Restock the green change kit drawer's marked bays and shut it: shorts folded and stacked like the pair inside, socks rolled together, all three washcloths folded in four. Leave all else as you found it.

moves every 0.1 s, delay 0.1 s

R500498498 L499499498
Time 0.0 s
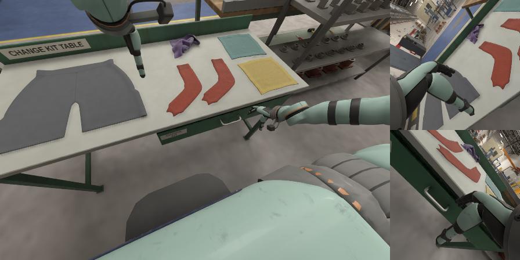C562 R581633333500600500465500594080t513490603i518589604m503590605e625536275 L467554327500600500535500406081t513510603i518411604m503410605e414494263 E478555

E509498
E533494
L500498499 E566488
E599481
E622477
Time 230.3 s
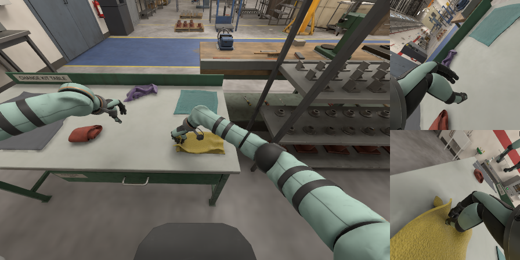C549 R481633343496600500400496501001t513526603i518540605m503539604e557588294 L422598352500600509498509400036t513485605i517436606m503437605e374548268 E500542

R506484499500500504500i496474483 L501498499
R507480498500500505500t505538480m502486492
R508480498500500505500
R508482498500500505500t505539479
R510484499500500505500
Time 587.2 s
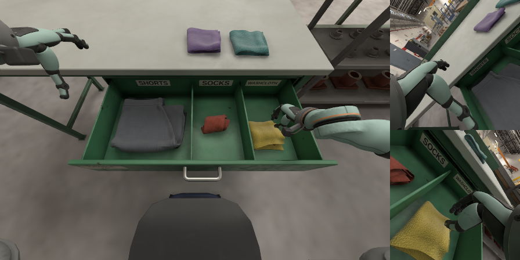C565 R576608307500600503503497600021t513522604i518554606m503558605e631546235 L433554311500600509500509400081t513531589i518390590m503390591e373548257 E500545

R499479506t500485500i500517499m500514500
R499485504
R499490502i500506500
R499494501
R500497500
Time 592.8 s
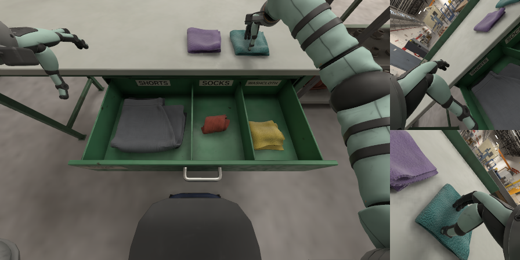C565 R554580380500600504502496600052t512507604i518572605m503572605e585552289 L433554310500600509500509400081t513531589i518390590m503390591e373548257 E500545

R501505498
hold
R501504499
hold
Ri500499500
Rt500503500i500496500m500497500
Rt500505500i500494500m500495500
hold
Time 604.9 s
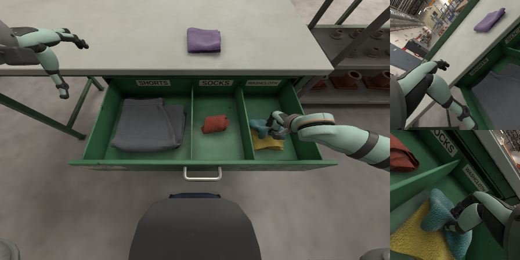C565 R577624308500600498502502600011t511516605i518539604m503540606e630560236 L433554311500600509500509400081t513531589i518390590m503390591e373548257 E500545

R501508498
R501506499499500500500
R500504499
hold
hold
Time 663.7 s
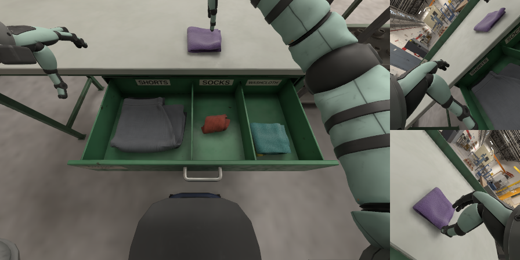C565 R514557369500600509501491600050t513508604i517570605m503571605e566543295 L433554310500600509500509400081t513531589i518390590m503390591e373548257 E500545

R498505501
R495513504
R492521508
R491524509
R493519506
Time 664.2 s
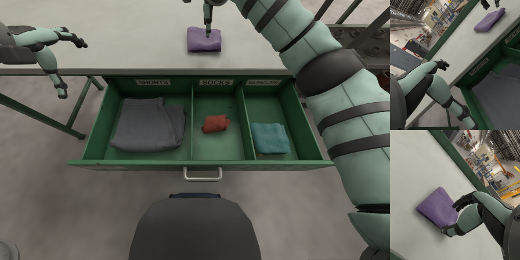C565 R511564372500600509501491600050t513508604i517570605m503571605e563545295 L433554310500600509500509400081t513531589i518390590m503390591e373548257 E500545

R496511503
R499504500
R500500498500500500500
hold
hold
R501500499
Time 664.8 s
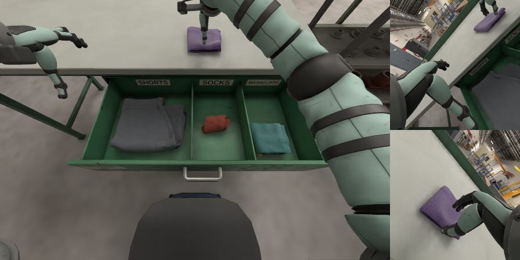C565 R509569374500600508501492600050t513508604i517570605m503571605e560548295 L433554310500600509500509400081t513531589i518390590m503390591e373548257 E500545

R501502499
R501506498
R501510498
R502513499
R501515499
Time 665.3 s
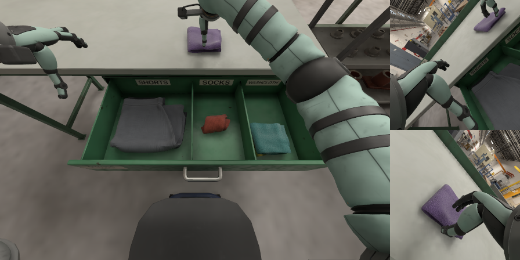C565 R509573374500600509501491600050t513508604i517570605m503571605e560550295 L433554310500600509500509400081t513531589i518390590m503390591e373548257 E500545

R501513498
R501511498
R501508498
R501504498
R502501497
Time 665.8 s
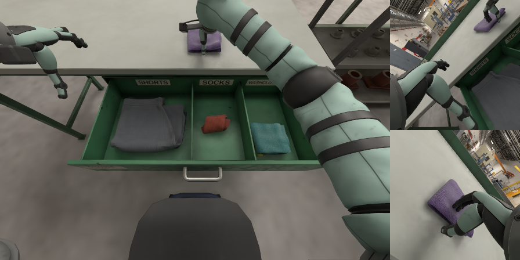C565 R509580374500600509501491600050t513508604i517570605m503571605e561554294 L433554310500600509500509400081t513531589i518390590m503390591e373548257 E500545

R502500495
R501499491
R501499488
R501499485i501500500
R501499483
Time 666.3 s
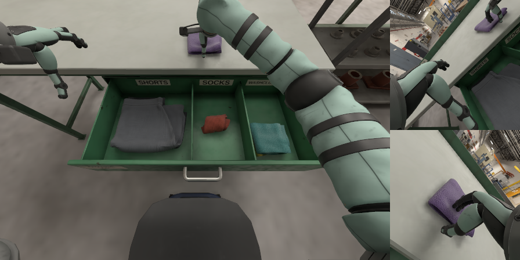C565 R509581371500600509501491600050t513508604i517571605m503571605e563556294 L433554310500600509500509400081t513531589i518390590m503390591e373548257 E500545

R502499482e509503499
R501499482500500500500e509502499
R501499482
R501499481500500500500m500499500
R502499483501500500500
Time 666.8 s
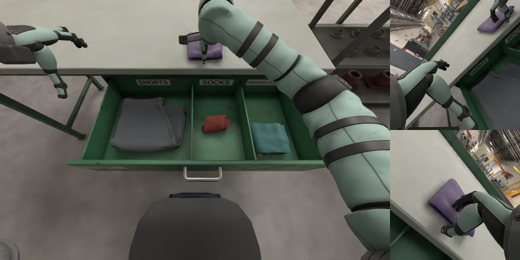C565 R509581361500600510501490600050t513508604i518571605m503571605e569558292 L433554310500600509500509400081t513531589i518390590m503390591e373548257 E500545

R501499485502500500500
R501500487505500500500i500499500
R501501488510500500500
R501502489512500500500
R501503491512500500500
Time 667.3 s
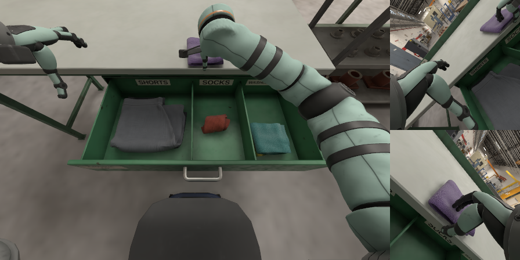C565 R510581354501598519501481598050t513508604i518571605m503571605e574562290 L433554310500600509500509400081t513531589i518390590m503390591e373548257 E500545

R501503492511500500500
R501503492512500500500m500499500
R501503492512500501500i499500500
R501504492512500501500m500498500
R500503493512500500500
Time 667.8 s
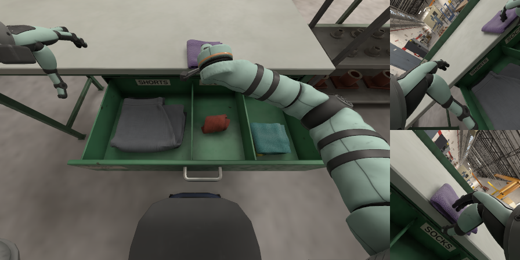C565 R510583351501591542501458591050t513508604i518571605m503571605e579568287 L433554310500600509500509400081t513531589i518390590m503390591e373548257 E500545

R500503494512500500500e504506496
R501503495512500500500
R501503495512500500500
R501503495512500500500i501499500
R501503495512500500500
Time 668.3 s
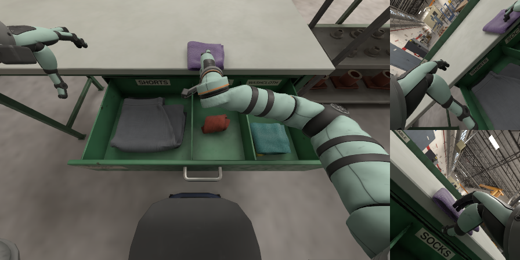C565 R509585348501579562501438579050t513508604i517571605m503570605e581573284 L433554310500600509500509400081t513531589i518390590m503390591e373548257 E500545

R501502495512500500500
R501503495512500500500
R501503495511500500500m500499500e501504498
R501502496509500500500e500502499
R501500497506500500500
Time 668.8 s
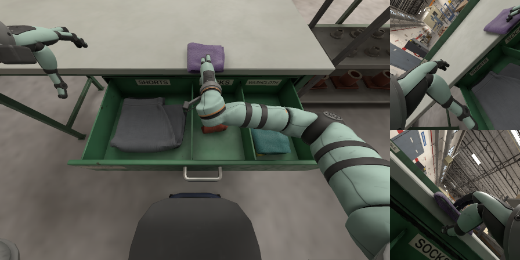C565 R509586346501563578501422563049t513508604i518571605m503570605e582577282 L433554310500600509500509400081t513531589i518390590m503390591e373548257 E500545

R501500498504500500500
hold
Rm501500500
hold
Ri499499500
Rm500499500
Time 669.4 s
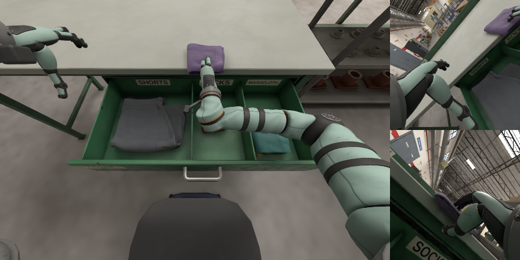C565 R509587346501558582501418557050t513508604i518571605m504571605e582578281 L433554310500600509500509400081t513531589i518390590m503390591e373548257 E500545

hold
Rm499500500
R500499500
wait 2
Ri501499500
hold
R501498499t500505500i501495500m500495500
R501498498i500495500
R501497498t500505500i500495500m500495500
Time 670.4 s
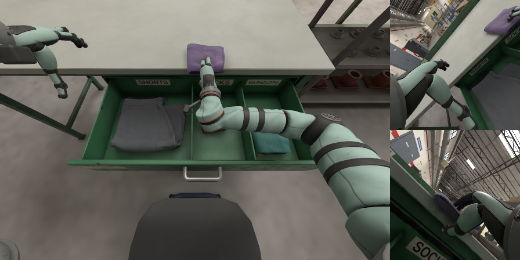C565 R509587346501558582501418558046t513510604i518569605m503569605e582578281 L433554310500600509500509400081t513531589i518390590m503390591e373548257 E500545

R501496499t500504500i500495500m500495500
R501496500t500504500i500495500m500495500
R500496501t500504500i500495500m500495500
R500496501t500504500i500495500m500494500
R501496501t500504500i500494500m500494500
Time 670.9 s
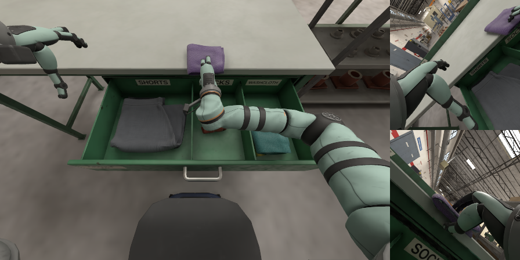C565 R509586347501558582501418558034t513516604i518563605m503563606e582578282 L433554310500600509500509400081t513531589i518390590m503390591e373548257 E500545

R501496501t500504500i500494500m500494500
R501496501t500504500i500494500m500494500
R501496501t500504500i500494499m500494499
R501496501t500504500i500493499m500493499
R501496501t500505500i500493500m500493499
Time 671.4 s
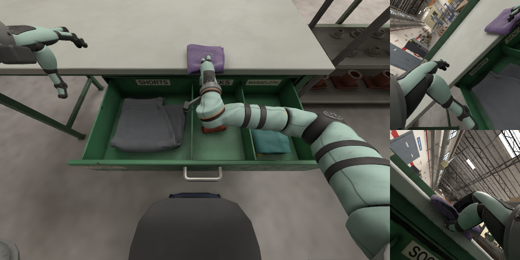C565 R509584348501558582501418558024t513520605i518557606m503557606e582577282 L433554310500600509500509400081t513531589i518390590m503390591e373548257 E500545

Rt500506500
R500497500i500493499m500493499
R500496501t500502499i500491499m500493499
R501496501i500496499m500493499
Rm500493499
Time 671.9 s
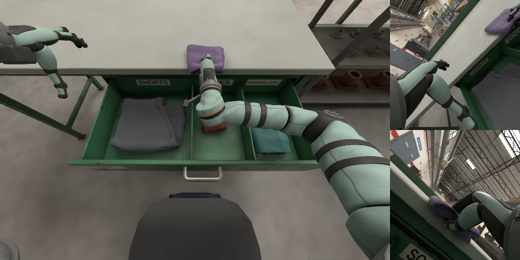C565 R509583348501558582501418558020t512519605i518551606m503551606e582576282 L433554310500600509500509400081t513531589i518390590m503390591e373548257 E500545

Rm500493499
Ri500497499m500497498
Rt502520495i499488496m501493496
Rt504534488i498479491m501488493
Rt505542480i498474486m501485492
hold
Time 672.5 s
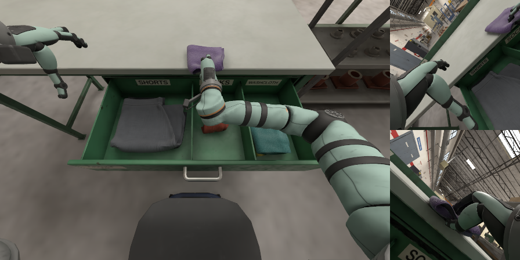C565 R509583349501558582501418558009t512525604i520546605m504547605e582576283 L433554310500600509500509400081t513531589i518390590m503390591e373548257 E500545

Ri496477487m500486492
Rm498485493
Rt506536481i498475487
Rm504485493
Rt507538480i498474486m504485493
Ri498473485m504484492
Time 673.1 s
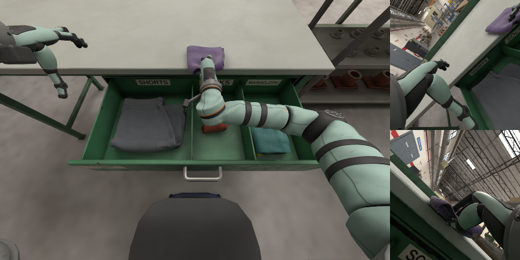C565 R509582348501558582501418558007t511525604i517546605m501546605e582576283 L433554310500600509500509400081t513531589i518390590m503390591e373548257 E500545

Rt507539479
Rm503483491
R501498500t507540478i497473485
R501495499
R503490497499500500500i497473485e502494502
R505482495498500500500t507541478i497473484m502483491e504491503
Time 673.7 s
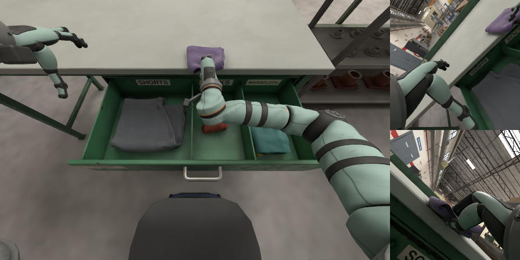C565 R510582348501558582501418558007t511525604i518544606m502545606e582576283 L433554310500600509500509400081t513531589i518390590m503390591e373548257 E500545

R507477494497500500500e506490502
R510476494496500500500i497473484e508490501
R513477496496501500500m501483490e510489500
R516479497497501500500t507542477e513489499
R519481498497500500500m501483490e516488498
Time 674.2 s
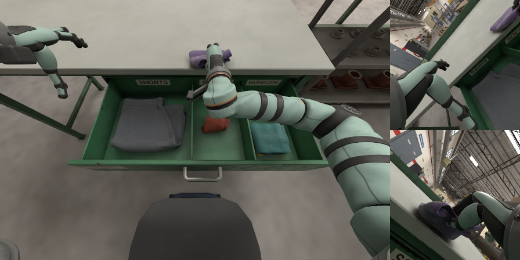C565 R514571346502563578501422563006t511524605i518543606m504544606e586571283 L433554310500600509500509400081t513531589i518390590m503390591e373548257 E500545

R522482498496500500500i497473484e519487496
R525483498496500500500e521486494
R527485499497500500500e524485491
R528489499497500500500t507543477e524485490
R527491499497501501500m502483490e523486489
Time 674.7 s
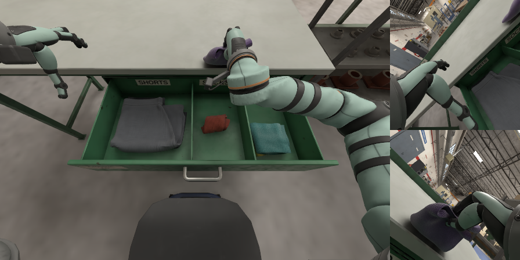C565 R526563345501568574500426568006t511524605i518542606m503543606e597563280 L433554310500600509500509400081t513531589i518390590m503390591e373548257 E500545

R522493499497501500500
R515495500
R508497499499500500500
R503498499
hold
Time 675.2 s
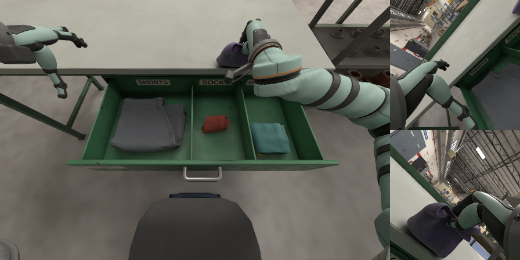C565 R536560345501571570501429571006t511524605i518542605m503543606e606558275 L433554310500600509500509400081t513531589i518390590m503390591e373548257 E500545

hold
hold
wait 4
B497497500
B488489500
R502497497 B477478500
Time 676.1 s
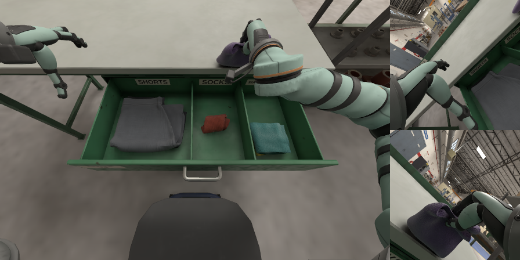C566 R536560345502571570501430571006t511524605i518542605m503543606e606558275 L433554310500600509500509400081t513531589i518390590m503390591e373547256 E500545

B469470500
B465466500
B465466500
B471472500
B481482500
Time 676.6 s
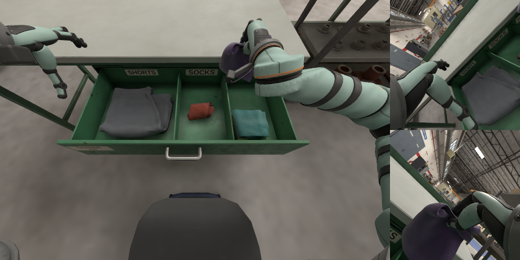C565 R536560345501571571501429571006t511524605i518542605m503543606e604558278 L433553310500600510500510400081t513531589i518390590m503390591e370548259 E500545

hold
hold
hold
hold
hold
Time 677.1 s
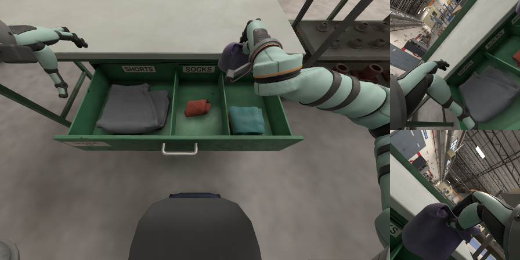C566 R536560345502571570501430571006t511524605i518542605m503543606e607558274 L433554310500600509500509400081t513531589i518390590m503390591e374548256 E500545

hold
hold
hold
hold
hold
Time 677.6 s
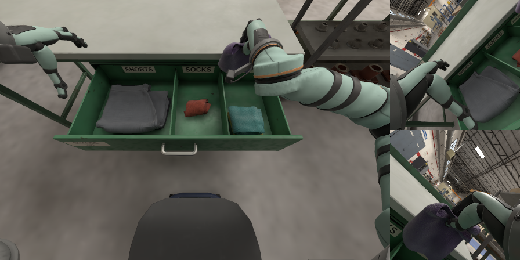C565 R536560345501571570501430571006t511524605i518542605m503543606e606558275 L433554310500600509500509400081t513531589i518390590m503390591e373548257 E500545

hold
hold
hold
hold
hold
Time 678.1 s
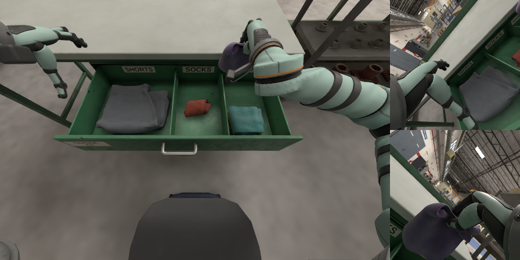C565 R536560345501571570501430571006t511524605i518542605m503543606e606558275 L433554310500600509500509400081t513531589i518390590m503390591e373548257 E500545

hold
hold
hold
hold
hold
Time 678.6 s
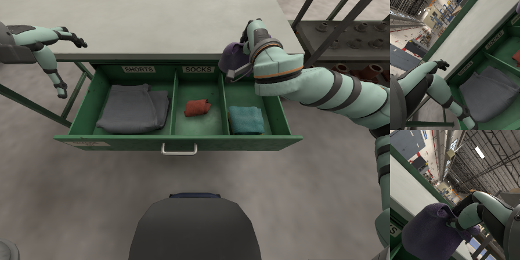C565 R536560345501571570501430571006t511524605i518542605m503543606e606558275 L433554310500600509500509400081t513531589i518390590m503390591e373548257 E500545

hold
hold
hold
hold
hold
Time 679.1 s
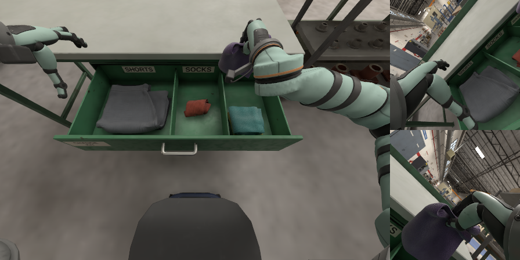C565 R536560345501571570501430571006t511524605i518542605m503543606e606558275 L433554310500600509500509400081t513531589i518390590m503390591e373548257 E500545

hold
hold
hold
hold
hold
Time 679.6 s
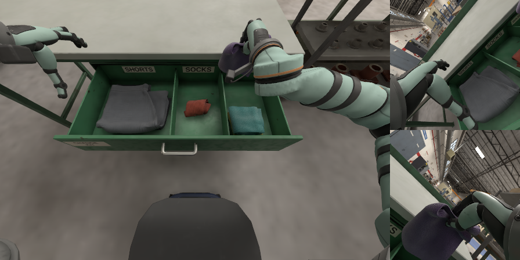C565 R536560345501571570501430571006t511524605i518542605m503543606e606558275 L433554310500600509500509400081t513531589i518390590m503390591e373548257 E500545

hold
hold
hold
hold
hold
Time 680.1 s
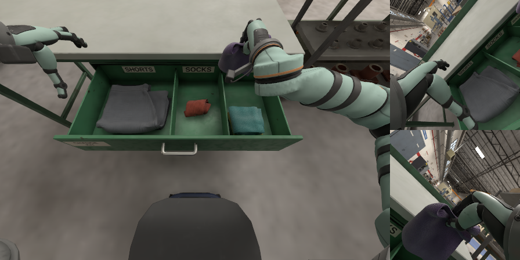C565 R536560345501571570501430571006t511524605i518542605m503543606e606558275 L433554310500600509500509400081t513531589i518390590m503390591e373548257 E500545

hold
hold
hold
hold
hold
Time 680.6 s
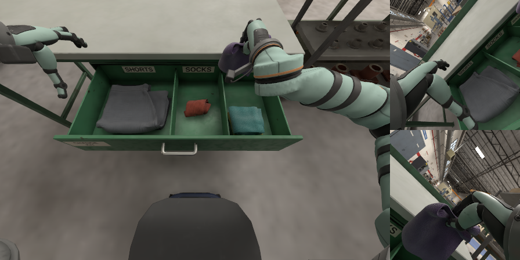C565 R536560345501571570501430571006t511524605i518542605m503543606e606558275 L433554310500600509500509400081t513531589i518390590m503390591e373548257 E500545

hold
R503500498
R506502498
R510505498
R514508497499500500500
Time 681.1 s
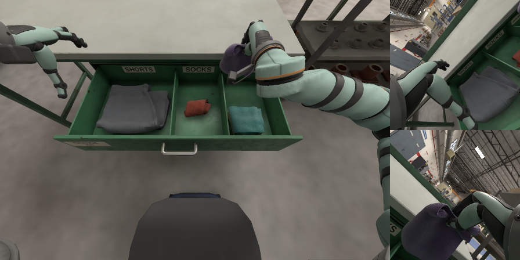C565 R538561345501571571501429571006t511524605i518542605m503543606e607558274 L433554310500600509500509400081t513531589i518390590m503390591e373548257 E500545

R517511496
R518513496499500500500
R517514497
R516515498499500500500
R515516498e509499489
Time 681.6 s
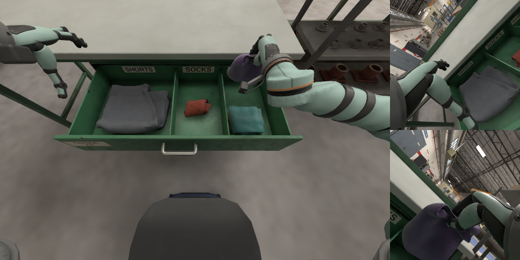C565 R547569343501572569501431572006t511524605i518542605m503542606e614558266 L433554310500600509500509400081t513531589i518390590m503390591e373548257 E500545

R513516499499500500500e507499491
R511516499e505503492
R509517499e504505493
R508518500
R508519500
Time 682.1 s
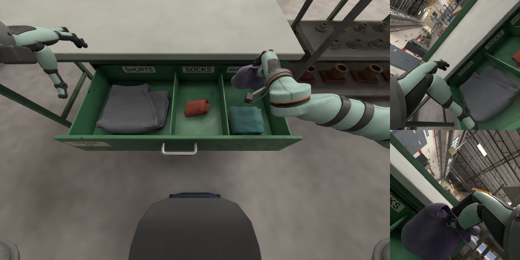C565 R553579343501573568501432573006t511523605i518542605m503542606e619559261 L433554310500600509500509400081t513531589i518390590m503390591e373548257 E500545

R507520501
R506520502
R504519502
R503516501e498507501
R502511500
